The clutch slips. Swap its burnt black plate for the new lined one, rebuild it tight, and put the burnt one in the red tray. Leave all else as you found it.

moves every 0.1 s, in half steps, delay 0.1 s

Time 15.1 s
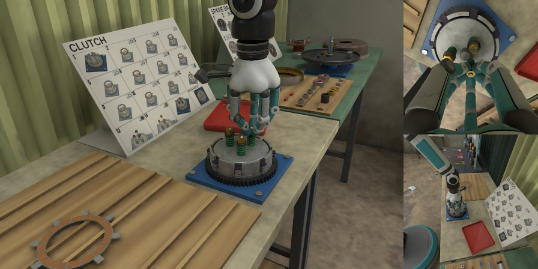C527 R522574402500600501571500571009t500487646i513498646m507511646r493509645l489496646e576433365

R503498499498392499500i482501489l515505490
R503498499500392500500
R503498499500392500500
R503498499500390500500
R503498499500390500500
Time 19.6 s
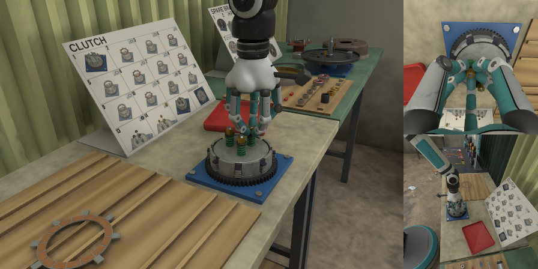C527 R522574402500600500400500502018t500482646i516496646m509513645r491514645l484495646e576433365

R502498501500604500500
R502498501500606500500
R502498501499606502500i501499501
R504498501499604502500r499501500l499500500
R504498499500604500500t500500501
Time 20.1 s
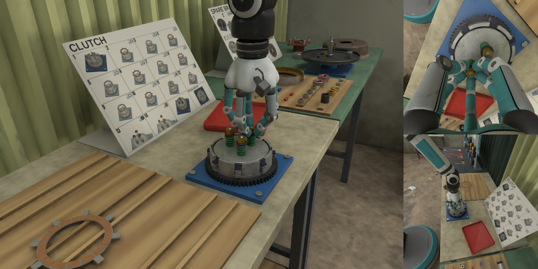C527 R522574402500600500445500584019t500482646i517495646m510514646r490514646l484495646e576433365

R503498499500604500500
R502500501500604500500m501501500
R502500501500606500500
R502498501500606500500l500499500
R502498501500604500500
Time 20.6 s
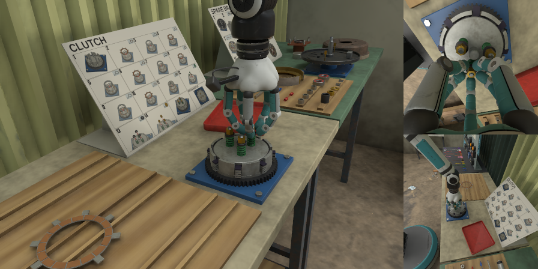C527 R522574402500600500538500593020t500482647i517495646m511515646r489515646l483495646e576433366

R502498501500604500500
R503498499500606500500
R503498499502606501500
R502498501502604501500
R502498501500596500500
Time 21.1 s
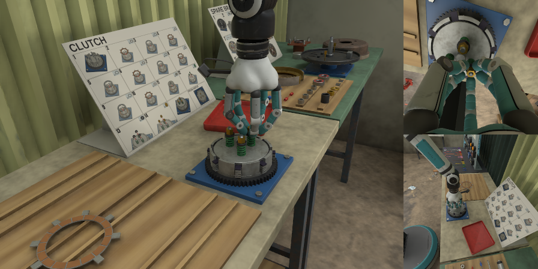C527 R522574402500600500598500521021t500482647i517495646m511515646r489515646l483494646e576433365

R502498501499562502500
hold
R502498501500504500500
R502498501
hold
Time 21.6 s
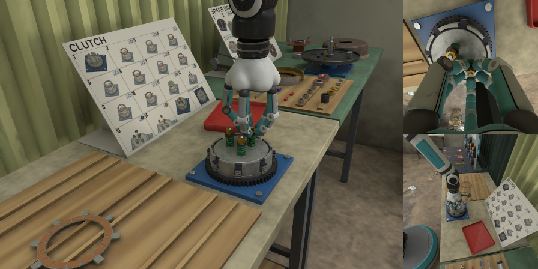C527 R522574402500600500599500484021t500482647i517495646m511515646r489515646l483494646e576433366

Rt500503499i499500500l501501500
R504498499500498500500t500506499i495501500m498497500r502497500l504502500
R503498499500494500500t500505500m498497501
R502498501500488500500t500499500i495501500r502497500l504501500
R504500499500482500500m497496500r502496500l504501500
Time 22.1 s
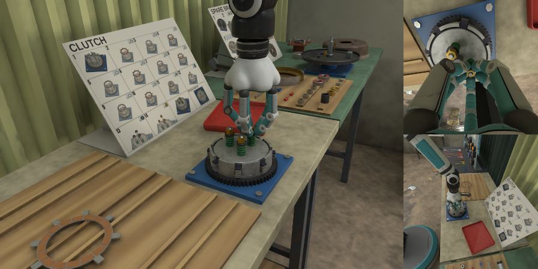C527 R522574402500600500599500487015t500485647i514496647m509513647r491513646l486496646e576433365

R504500499500464500500i500500499m497495500r502497501l500499500
R503500499500442500500i500500499m497495500r503496500
R502500501500418500500m499499499r503496500l500500499
R502498501500400500500r504495500
R500498500499392502500t500504498i493501497m495493496r504495496l505502497
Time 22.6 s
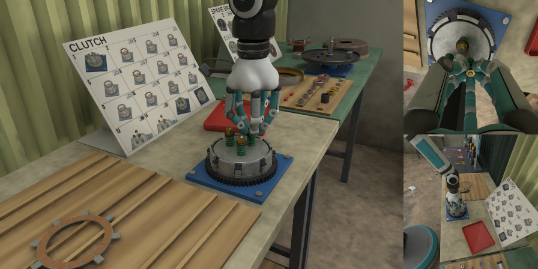C527 R522574402500600500593500538012t500483647i515496647m507510648r493509648l486495646e576433365

R500498500499392502500t500509496i486503493m491487492r508490491l512505494
R501498498500392500500t500513493i480505488m487482487r512485486l517506489
R501498498500392500500
R501498496500390500500i481503488m489482487l515505490
R501498496500390500500t500510494
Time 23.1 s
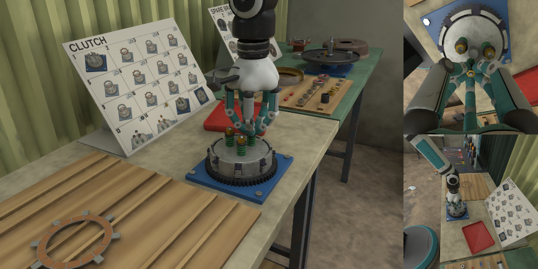C527 R522574402500600500518500598008t500486645i514499646m505510647r493507647l489496645e576433366

R501498496500392500500m490481487l515506490
R503496497498392499500
R504496495498392499500
R504498495500390500500
R504498495500390500500i481501489
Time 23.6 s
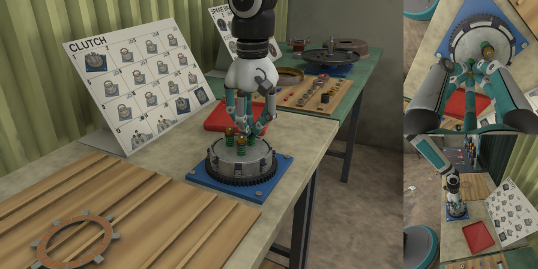C527 R522574402500600500427500568008t500486645i514499646m505510647r493508647l489496645e576433366

R506496495501392498500
R506496495501392498500m491480486r513487488
R506498495499392497500
R508496496498392499500
R508496496500390500500
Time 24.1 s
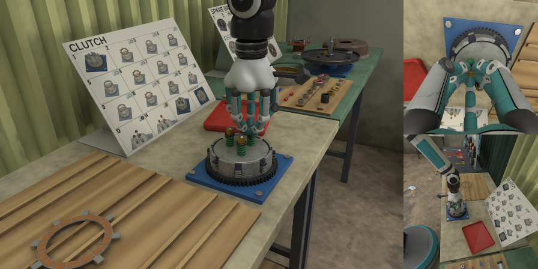C527 R521574402500600500403500475008t500486645i514498646m505510647r493508647l489496645e576433365

R507498498500390500500
R509496499501392498500
R508496500501392498500
R508496500501392498500
R508496500500392500500
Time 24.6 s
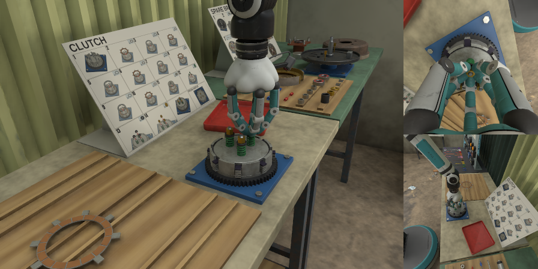C527 R521574401500600500469500405008t500486645i514498646m505510647r493508647l489496645e576433365

R506496502500392500500r512488489l515506490
R506496502500390500500
R506496502500392500500
R505496504500420500500
R503496503500462500500
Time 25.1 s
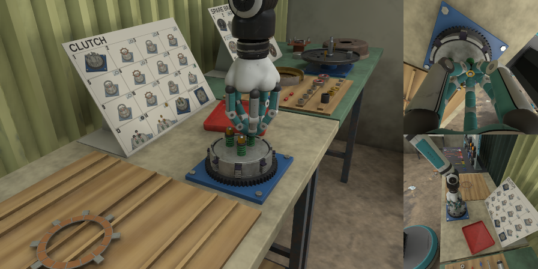C527 R522574401500600500561500421008t500485646i514498646m505509647r493507646l489496645e576433365

hold
Rm492480487r512489491l515507490
hold
hold
Ri483502490m491482487r511490491l515506490
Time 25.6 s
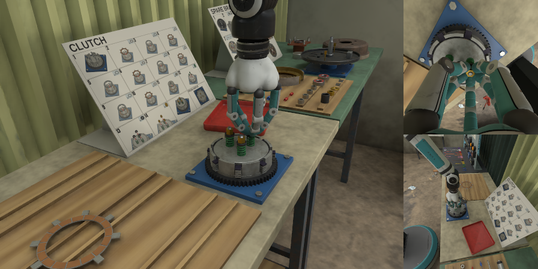C527 R522574401500600500569500427008t500485646i514498646m506509647r494508647l489496645e576433365

Rt500505497i491501496m496491494r505495496l507503496
R503496503500506500500t500499500i499500500m499500500r500500499l500500501
R503498503500510500500i501500500m500501500r500501500l499500500
R503498503500516500500
R503498503500532500500t500500499i501500499m501500499r500500499l500500498
R504498501500552500500t500499499i501499499m501500499r500501499l499499499
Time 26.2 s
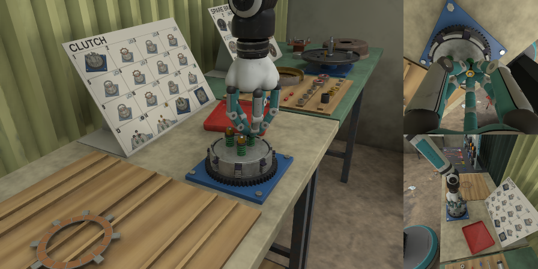C527 R522574401500600500564500423012t500483646i515497647m506511648r492509647l487496646e576433365

R502498501500576500500t500498500i502499500m502501499r499501499l499499499
R502498501502594501500t500498500r499501499
R502498501502604501500t500499500
R502498501500606500500t500501500
R502498501500604500500t500502500i501500500
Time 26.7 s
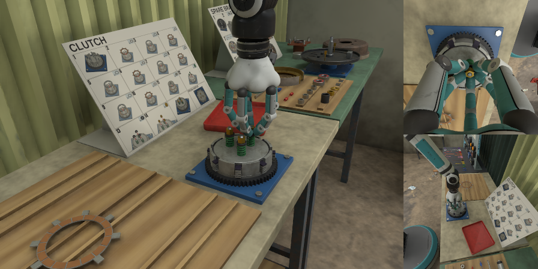C527 R522574402500600500497500400016t500481646i517497646m508512646r491512647l484495645e576432365

R502498501500604500500t500502500
R502498501500604500500
R504498501500606500500r501499500l501500500
R504500501500606500500
R504498501499604502500m499500500r501498500
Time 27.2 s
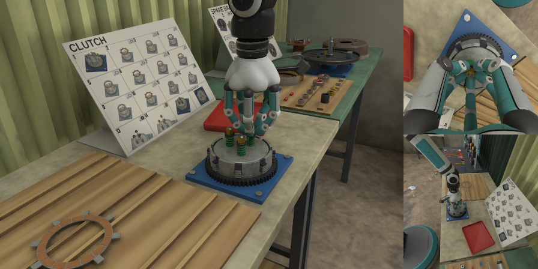C527 R522574402500600500416500445015t500483645i517497646m508512646r491513647l485495645e576433365

R502498501499604502500r501497499
R503498499500606500500
R503500499500606500500r501497499
R504498501500604500500
R504498501500604500500r501496499
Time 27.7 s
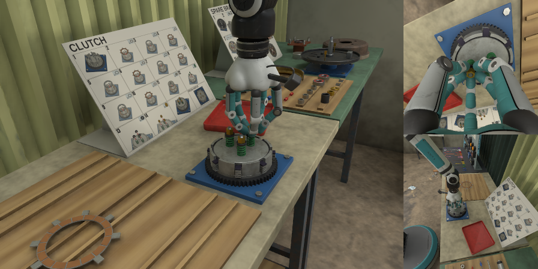C527 R522574402500600500408500538015t500483645i517497646m508512647r491512647l485495645e576433365

R503498499500604500500
R503498499500606500500
R503498499500606500500r501497498
R502498501499604502500m499498500
R503500499499604502500
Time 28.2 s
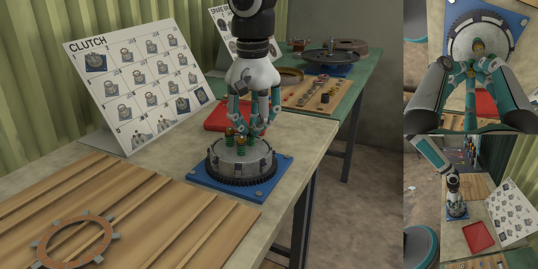C527 R522574402500600500479500598015t500483645i517497646m508513647r491511648l485495645e576433365

R504498499500606500500m498498499
R503498499500606500500r502498499
R500498500500604500500
R502498501500604500500
R502498501500604500500m498499499
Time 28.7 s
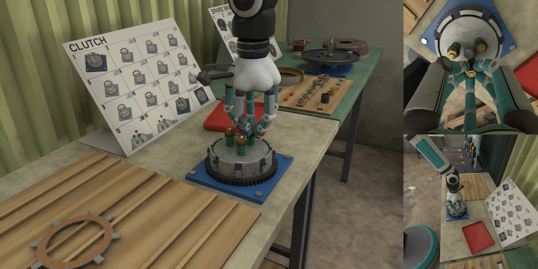C527 R522574402500600500568500573014t500483645i518497646m508512647r492510646l485495645e576433365

R503498499500606500500
R501498498500606500500r500499499
R500498500502586501500
R502498501502544501500
Rm500499500
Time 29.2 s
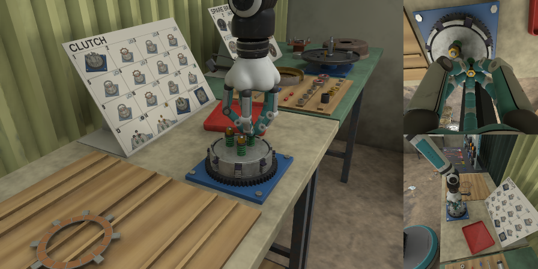C527 R522574402500600500599500490013t500483646i518497646m507512647r492510646l485495645e576433365

hold
Rr500500501
Rt500498500i502499500m502502499r499502500l498499500
Rt500495501i504498500m506507499r495508500l495498501
Rt500495501i504497500r495508500l494498501
hold
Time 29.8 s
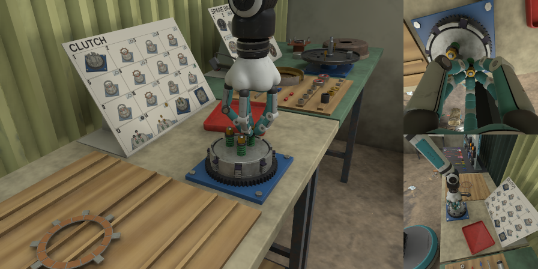C527 R522574402500600500599500485021t500480646i520495646m510515646r489514646l482494646e576432365

Rm502502501
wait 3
Rt500503500i498500500m498498500r502498500l502501500
R502500501499496502500t500505500i496501500m497496500r503496500l504502500
R502500501499490502500t500505500m497496500
R502498501500482500500t500505500i496501500m497495500r503496500l504502500
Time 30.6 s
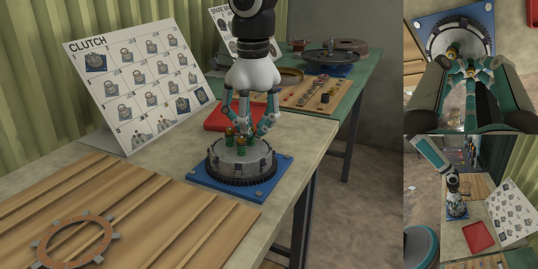C527 R522574402500600500599500486025t500480647i520494646m512517647r488517647l481494646e576432365

R502498501500462500500t500505500i496501500m497495500r503496500l504501500
R502498501500440500500t500505500i496501500m497495500r503496500l505501500
R504498499500420500500t500500499i495501500m496495500r503496500l505501500
R503498499500404500500i495501500m499499499r504496500l505502500
R502498501500396500500i499500500r504495500l505502500
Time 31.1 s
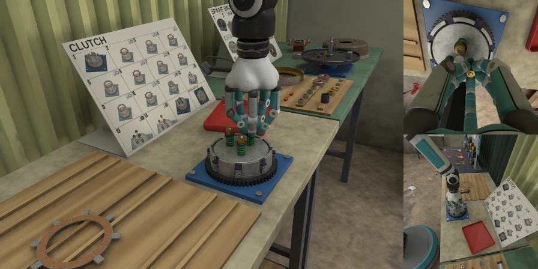C527 R522574402500600500596500529013t500485647i515495647m508512648r492511647l487495647e576432365

R502500501500396500500t500504499i496501498m497494497r503497498l503502498
R502500501500396500500t500508497i489504493m492487493r507491493l510504493
R500498500500394500500t500512494i482506489m488482489r510486488l516506489
R501498498500394500500t500513493i481506488m487481486r511485487l517506488
R503498499500396500500t500512493
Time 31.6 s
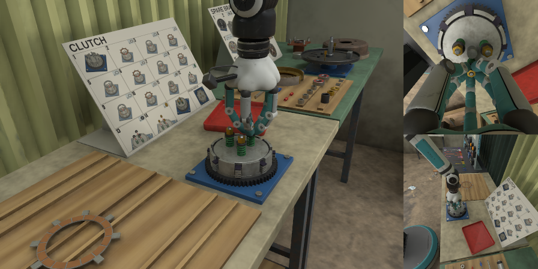C527 R522574402500600500531500595010t500487646i514495647m507512648r493509647l489496646e576433365

R503498499500396500500m489481486
R503498499498394499500
R503496499498394499500m490480486r511487489
R503496497500396500500
R503498497500396500500
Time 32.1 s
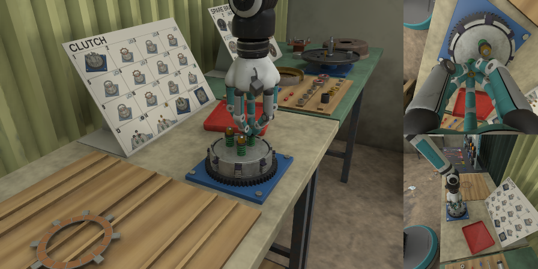C527 R522574402500600500439500579009t500488646i513495646m505512647r493509646l489496646e576433366

R503498497500394500500
R503496497500394500500i483507489r511486489
R503496497500394500500
R506498495501396498500
R506498495501396498500m491479486l516506490
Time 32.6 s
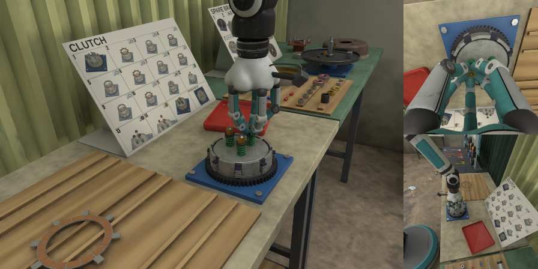C527 R522574402499600500400499495009t500488646i513496646m505512647r492509646l489496646e576433366

R506496495500394500500
R505496497498394499500
R507498498501396498500i484507489r511487490l516506489
R507498498500396500500
R507496498500394500500
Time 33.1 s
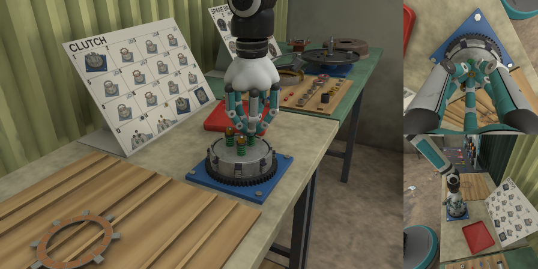C527 R521574402500600500447500415009t500488646i513496646m505512647r492509647l489496646e576433365

R507496498500394500500
R507498498501394498500t499512493m491478485r512487489
R506498500501396498500
R506496500500422500500
R506496500500464500500
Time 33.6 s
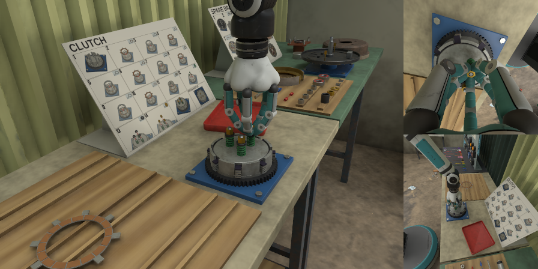C527 R521574402500600500540500409009t500487646i513495646m505511647r492509647l489496646e576433365

hold
hold
R502498501500500500500
Rt499513492i484509489r511488490l515506490
hold
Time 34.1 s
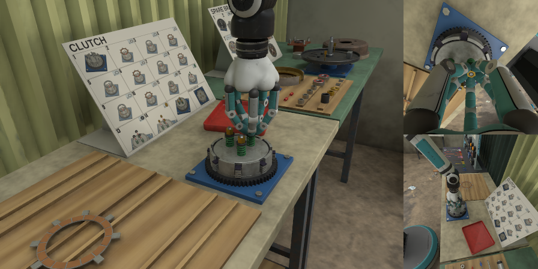C527 R521574402500600500555500417009t500487646i513495646m506511647r493509646l489496646e576433365

R504498501
Rt499510494i487507492m491482488r508490493l512505493
R506498502500502500500t500504498i495503497m497492496r503496497l505502497
R508496502500506500500t500499500i501500500m501500500r500501500l499500500
R506498502500510500500m501500500
R506498502500514500500i501500500m501500500r500500499
R504498501500530500500t500500499m501501499r500500499l500500499
